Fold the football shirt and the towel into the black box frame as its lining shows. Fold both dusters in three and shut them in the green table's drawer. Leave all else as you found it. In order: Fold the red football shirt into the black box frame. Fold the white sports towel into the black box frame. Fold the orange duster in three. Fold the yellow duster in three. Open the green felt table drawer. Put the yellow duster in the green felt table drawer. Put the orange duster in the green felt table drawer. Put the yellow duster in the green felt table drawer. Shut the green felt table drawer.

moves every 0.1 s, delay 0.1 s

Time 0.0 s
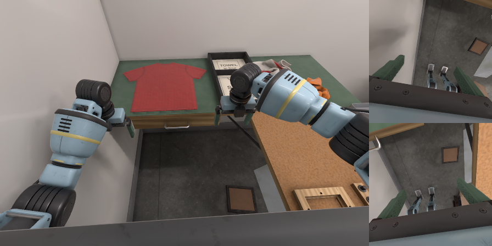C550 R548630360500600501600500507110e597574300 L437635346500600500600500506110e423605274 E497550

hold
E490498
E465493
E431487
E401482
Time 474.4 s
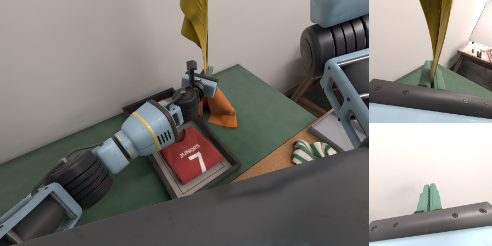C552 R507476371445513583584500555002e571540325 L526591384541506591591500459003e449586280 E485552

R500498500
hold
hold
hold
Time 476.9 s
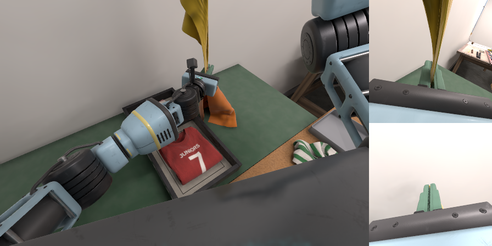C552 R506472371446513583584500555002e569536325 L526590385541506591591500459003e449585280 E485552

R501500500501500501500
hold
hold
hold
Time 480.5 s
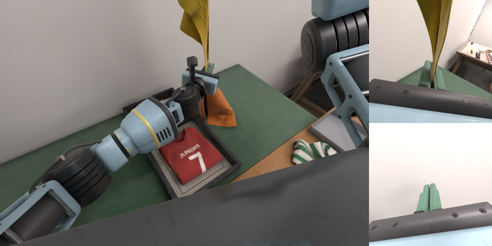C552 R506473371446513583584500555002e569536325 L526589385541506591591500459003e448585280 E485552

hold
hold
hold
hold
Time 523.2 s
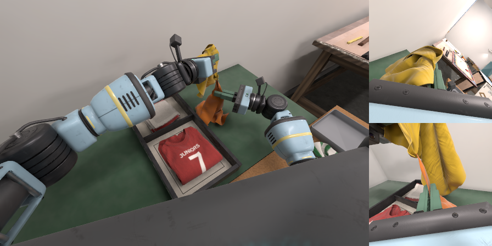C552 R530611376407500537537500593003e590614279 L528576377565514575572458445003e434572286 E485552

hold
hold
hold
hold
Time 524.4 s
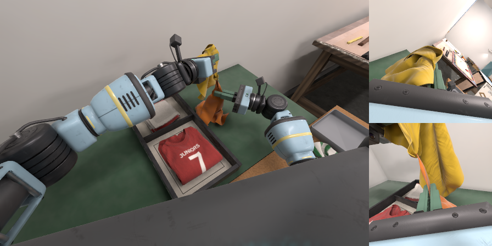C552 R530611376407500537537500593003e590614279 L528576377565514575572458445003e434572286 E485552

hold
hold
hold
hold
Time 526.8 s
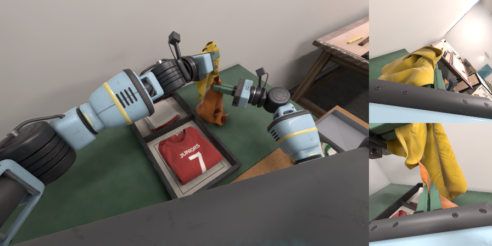C552 R528603375407503537538510592003e594612279 L528574377566513574569450447003e434571286 E485552

R500499500491500503500 L500500500495499492500
R500499500491500503500 L500500500495499493500
R499499500491501503500 L500499500495500493500
R499499500491501503500 L500500500494500492500
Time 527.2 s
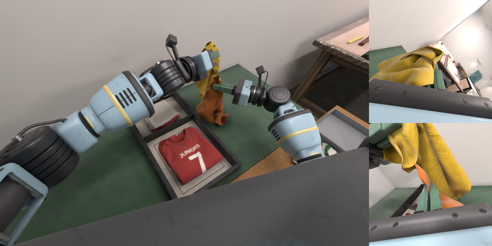C552 R527602375407504538537524590003e595611280 L528574377567511573562438452003e434574285 E485552

R499499500491500503500 L500500500494499492500
R499499500492500503500 L501499499495499493500
R499499500492501503500 L501499499495500493500
R499499499491501503500 L500499500495500492500
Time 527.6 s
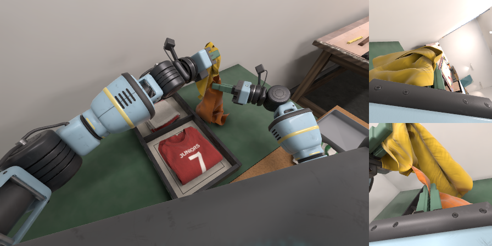C552 R527602375408505538537537585003e596611280 L528573377568510573555428458003e435576284 E485552

R499499499491500503500 L500499500495500492500
R499499500491500503500 L500500500495500493500
R499499501491500503500 L500499500495499493500
R499499500492501503500 L500499500495499492500
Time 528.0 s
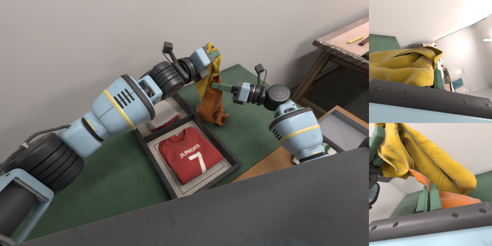C552 R526601375407506537535550579003e597610280 L528573377568508573547419465003e436578283 E485552

R499499500492501503500 L500499500495500492500
R499499500491501503500 L500499500495500493500
R499499500491500503500 L500500500494499493500
R499499500491500503500 L500500500494499492500
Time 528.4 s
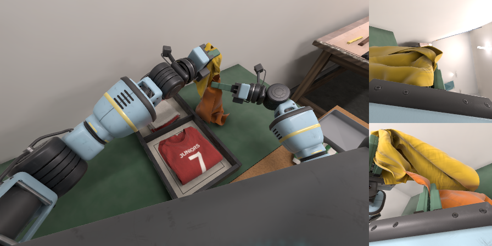C552 R526601375407507537533561572003e598610281 L528573377568506573538412472003e437580283 E485552

R499499500491500503500 L500499500495500492500
R499499500491501503500 L500498500495500493500
R499499500491501503500 L500499500495500493500
R499499499492500503500 L500499499495500492500
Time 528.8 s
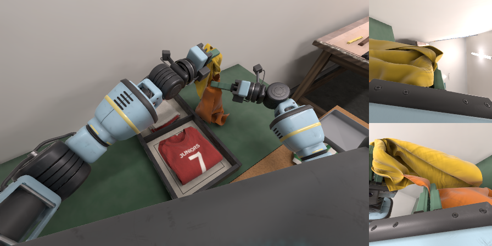C552 R526600375408507537531571564003e598609281 L528573378569504573529407478003e438582282 E485552

R499499500492500503500 L500499500495499492500
R499499500491501503500 L501499500495499493500
R499499500491501503500 L500499500495500493500
R499500500491500503500 L500499500495500492500e500501499
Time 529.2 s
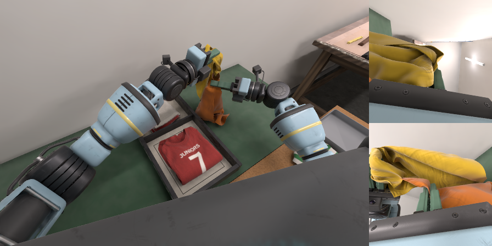C552 R525600375407508537528580553003e599608282 L528572377569502573517402487003e440584281 E485552

R499500500491500503500 L499499500495499492500
R499500500491501503500 L500498500495499492500
R499500500491501503500 L501498499495500492500
R499500499491500502500 L501498499494500492500
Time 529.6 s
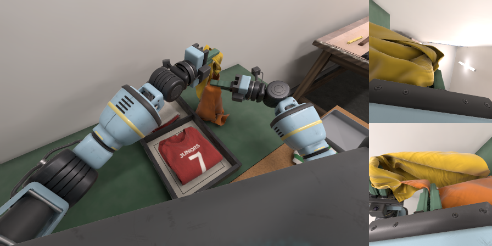C552 R525599375407508537524588541003e600607282 L528572378568500573506400495003e441586280 E485552

R499500499491500502500e506495502 L500498500494500492500
R499500500491501503500 L500498500495500492500
R499501500490501503500 L500499500495500492500
R498501500490500503500 L500498500495499492500
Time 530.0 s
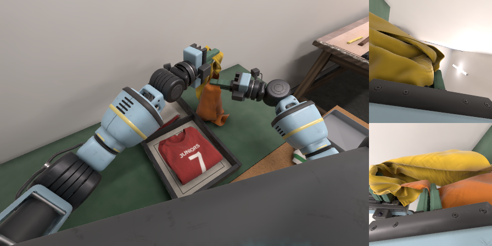C552 R524599375407509536520594529003e602606283 L528572378568498574494400503003e443588279 E485552

R499501500491500502500 L500497500495499492500
R499501500491501502500 L500498499495500492500
R499501500491501503500 L500498499495500492500
R499501500491500503500 L500498500495500492500
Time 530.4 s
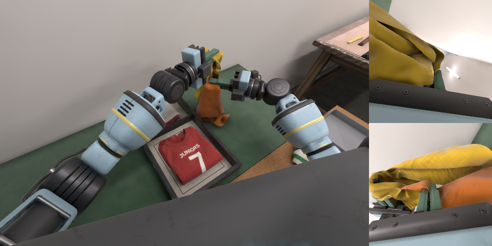C552 R524598375407509535516597517003e602605284 L528572378567497574483402511003e445590277 E485552

R499502500490500502500 L500498500495500492500
R499502500490501502500 L500497499495500492500
R498503500490501502500 L501497499495499492500
R498503499491500502500 L501497499495499492500
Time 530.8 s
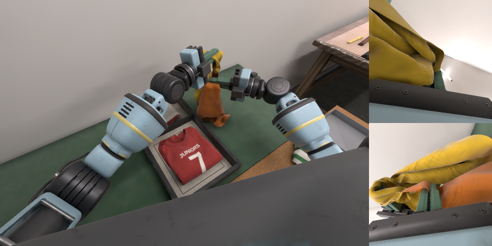C552 R523597375407510535512599503003e603604285 L528572378566496575473406518003e448592275 E485552

R499503499494500501500
R500504500
hold
hold
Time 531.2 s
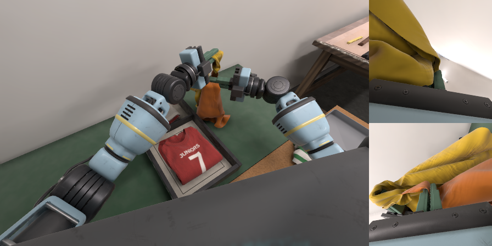C552 R523597375407510534510599499003e603604285 L528572378565495576469407521003e449593275 E485552

hold
hold
R499506500
R499508500
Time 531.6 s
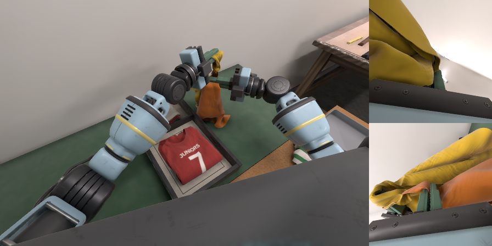C552 R523597375407510534510599499003e603604285 L528572378565495576469407520003e449593275 E485552

R500510500
R500511499
R500512499
R499512500
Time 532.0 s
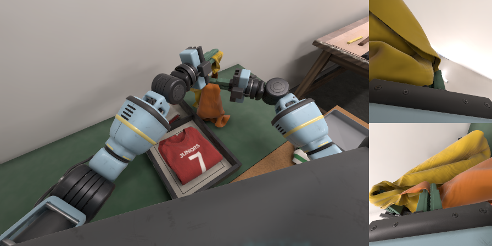C552 R523598375407509534510600500004e603605284 L528572378565496576470407521004e449593275 E485552

R499513500
R499513499
R500514499
R500515499
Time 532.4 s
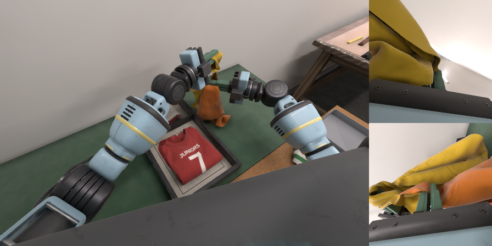C552 R523600375407509535509600500004e602606284 L528573378565496576470407521004e449593274 E485552

R499516499
R499516500
R499516500 L501491499501501497500
R499517499
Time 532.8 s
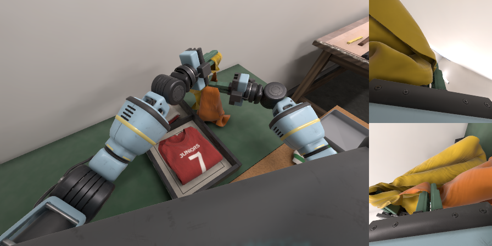C552 R523602375407508535509600500004e601606283 L528574378565497576471407522006e449593275 E485552

R499518499
R499518499 L502490499
R499518499
R499519499 L502489499501500497495
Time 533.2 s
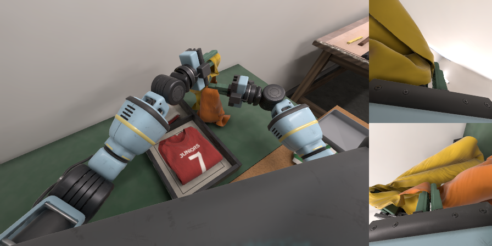C552 R523604375406508535509600501005e600607283 L528574378565497576471407522009e448593275 E485552

R499519499 L502488498501500497495
R500519498 L502487498502501496500
R500519498
R499521499 L501487499
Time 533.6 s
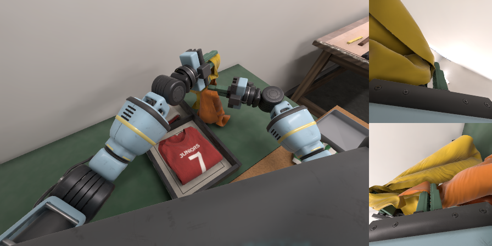C552 R523606375406508534509600501003e599608282 L528575378565497576471407522011e449593275 E485552

R499522499
R500522499
R501522498
R500522498 L501484498501500496495
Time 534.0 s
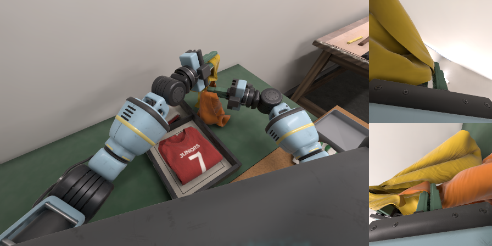C552 R523609375406507534508600501004e598609282 L528575378565497576471407522010e448593275 E485552

R500522498 L501485499501500496495
R500523498 L502484499502501496495
R500523498
R500524498
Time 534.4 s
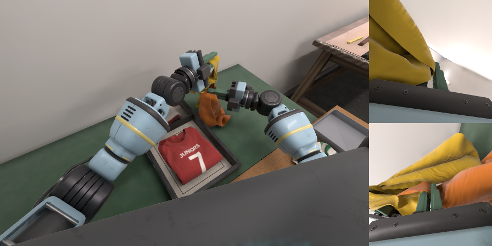C552 R523610375406507535508600502004e597609282 L527576378565499576472407523012e448593274 E485552

R500525498 L502481498503500496494
R500525498 L502481498503500495494
R499523497 L502482498502501495495
R499521497 L502483499502501495494
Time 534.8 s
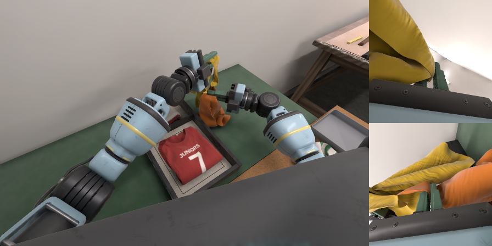C552 R523613375406507535508600501004e596610282 L527576378565499576472407523012e449594274 E485552

L502482499503501495494
L502482499503500495494
hold
hold
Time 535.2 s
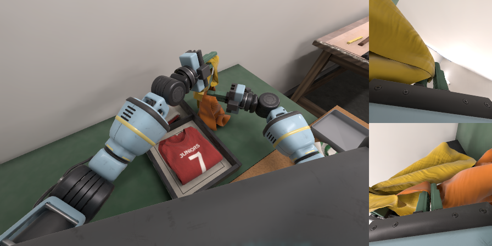C552 R523613375406507535508600502005e596610282 L527576378565499576472407523012e449594274 E485552

hold
hold
hold
hold
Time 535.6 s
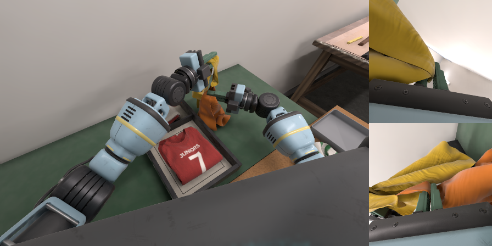C552 R523613375406507535508600502005e596610282 L527576378565499576472407523012e449594274 E485552

hold
hold
hold
hold
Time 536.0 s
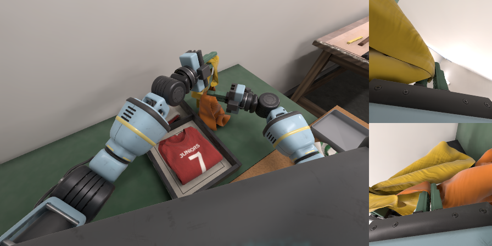C552 R523613375406507535508600502005e596610282 L527576378565499576472407523012e449594274 E485552

hold
hold
hold
hold
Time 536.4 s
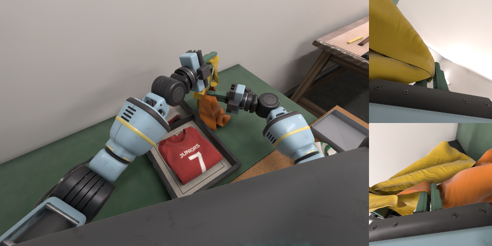C552 R523613375406507535508600502005e596610282 L527576378565499576472407523012e449594274 E485552

hold
hold
hold
hold
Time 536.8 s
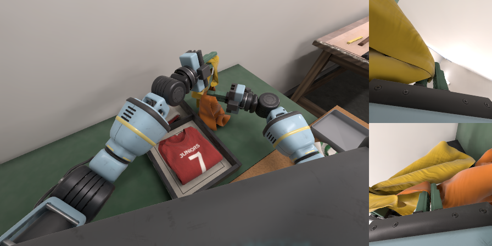C552 R523613375406507535508600502005e596610282 L527576378565499576472407523012e449594274 E485552

hold
hold
hold
hold
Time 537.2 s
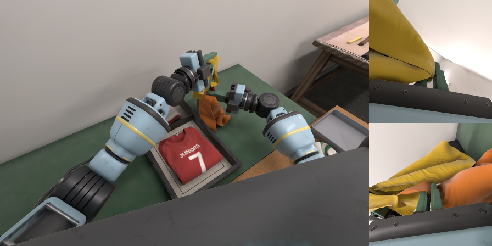C552 R523613375406507535508600502005e596610282 L527576378565499576472407523012e449594274 E485552

hold
hold
hold
hold
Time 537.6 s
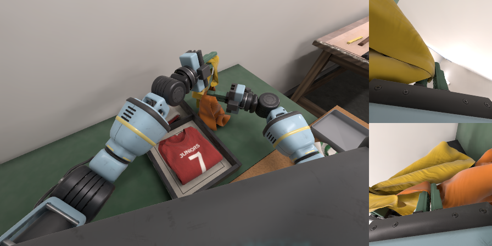C552 R523613375406507535508600502005e596610282 L527576378565499576472407523012e449594274 E485552

hold
hold
hold
hold
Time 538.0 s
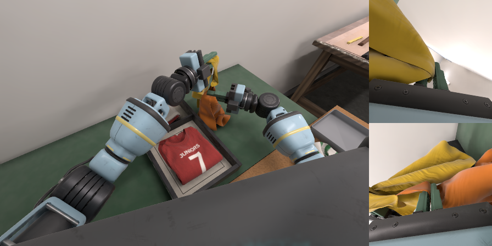C552 R523613375406507535508600502005e596610282 L527576378565499576472407523012e449594274 E485552

hold
hold
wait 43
R500505497 L502478499
R500490497 L502474498
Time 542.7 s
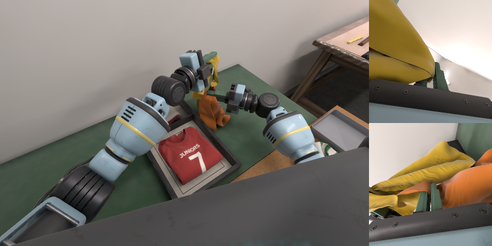C552 R523611375407507535508600501004e597610282 L527575378565498576471407522011e449594274 E485552

R499481498e515489505 L502475498
R499481498e514488506 L502482499502501498500
R499490498501499497500e509493503 L501489499503501501500
R500499499505499496500e503498501 L499496499505500504500
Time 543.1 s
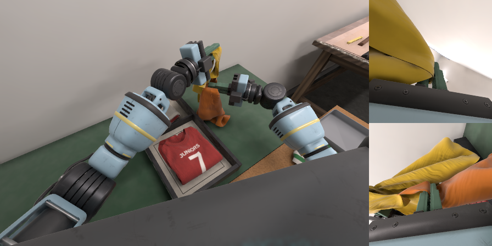C552 R523601375407509534510599501003e602606284 L528567378566495575471406519008e449592276 E485552

R500503499507500495500 L499500500505499506500
R500501500508500496500 L500497500506499507500
R500502499508500496500 L500498499506500507500
R499502499508499496500 L500499499506500507500
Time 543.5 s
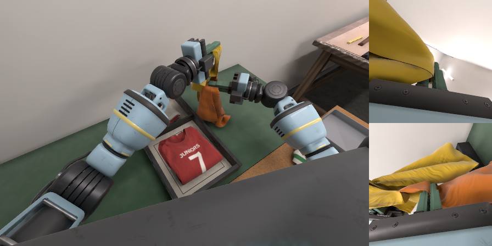C552 R523601375407510536515598513003e602606283 L528566377566496575481402511008e448591276 E485552

R499501499509499496500 L499498500505500507500
R500501499509499496500 L500498500505500507500
R500500499508500496500 L500498500506499507500
R500500499508500496500 L500498499506499507500
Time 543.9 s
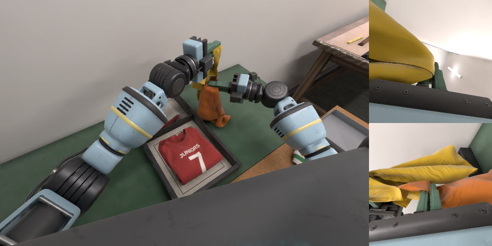C552 R523600374407510536520595525003e601606283 L528566377565497576493400502006e446590277 E485552

R500500499509500496500 L500499499505500508500
R500500499509499496500 L499499500506500508500
R500500499509499496500 L500498500506500507490
R500499499509500496500 L500498499505500507500
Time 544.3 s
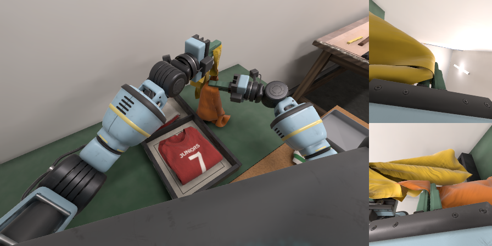C552 R523600374408510537525589538003e601607282 L528565377566498575504400494004e445588278 E485552

R500499499509500496500 L500498499505499507500
R500500499509499496500 L499498499506499507500e494495503
R499499499509499497500 L500498500506500508500
R499498500509500497500 L500498500506500508500
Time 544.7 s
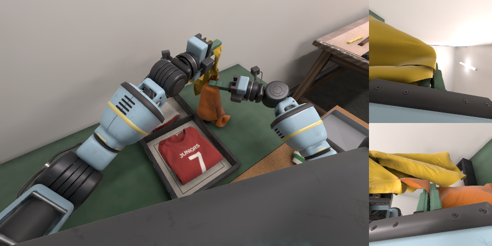C552 R523599374408510538528583548003e601607282 L528564377565499576514402486004e443587279 E485552

R500499500509500496500 L500499500505500507500
R501498499508499496500 L500498499505500507500
R500498499508499497500 L499498499506499508500
R500498500509500497500 L499499500506499508500
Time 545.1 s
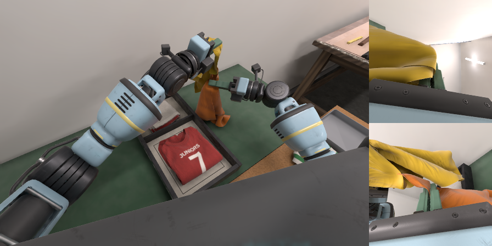C552 R523598374408509538532575558003e601608281 L528564376565500576526406479004e441584281 E485552

R500498499509500497500 L500499500506500508500
R500498499509500496500 L500498499506500508500
R500498500508499496500 L500497499506500507500
R500498500508499497500 L500498500505500507500
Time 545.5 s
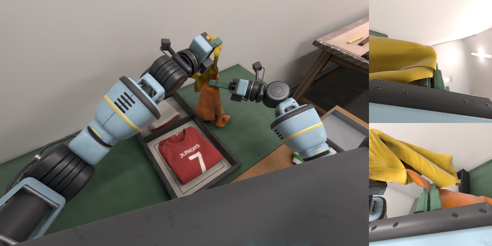C552 R523597373408509539535563569003e600608281 L528563376564501576538412470004e439583282 E485552

R500498500509500497500 L500498500505499508500
R500498499509500497500 L500498499506499508500
R500497499508500497500 L500498499506500507500
R500498499508499497500 L499499500506500508500
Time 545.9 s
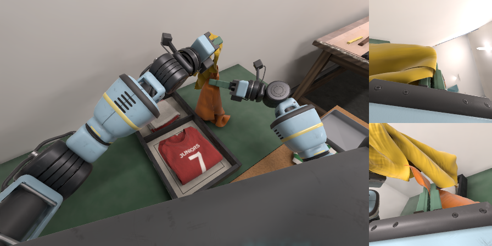C552 R523596373409508540538552576003e600609280 L528562376564502577548420463004e438581282 E485552

R500498499509499497500 L500499500506500508500
R500498500509500497500 L500498500506500508500
R500498500508500497500 L500497499506499508500
R500498499508500496500 L500498499505499508500
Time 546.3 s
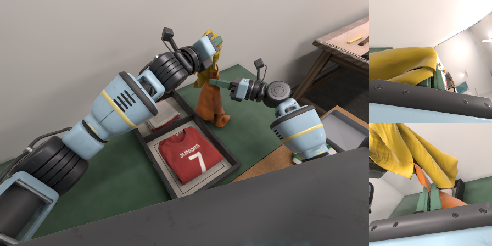C552 R523595373409506540539540583003e599610280 L528561376563503578557430457004e437579283 E485552

R500498499509500496500 L500499499505500507500
R500498500509499497500 L500498500506500507500
R500498500508499497500 L500498500506500508500
R500497500508500497500 L500498500506499508500
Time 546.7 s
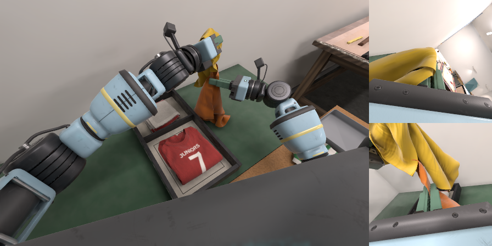C552 R523594373409506540540527587003e599610280 L528561375562504578565441451004e436577284 E485552

R500497499509500497500 L500498499506499508500
R500498499509499497500 L500498499505500507500
R500498499509499497500 L499498500505500507500
R500498499508500497500 L499498500506500508500
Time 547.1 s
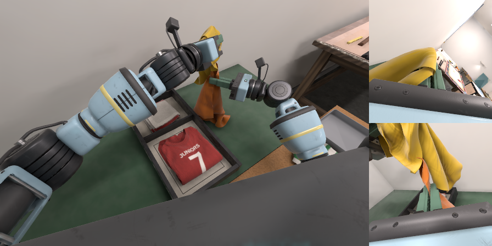C552 R523593373409505540540513590003e598610279 L528560375561504579571453447004e435575285 E485552

R500498499508500497500 L500498499506499508500
R500497500508500497517 L500498499505499507500
R500499500505500498500 L501499500504500504500
L500499500
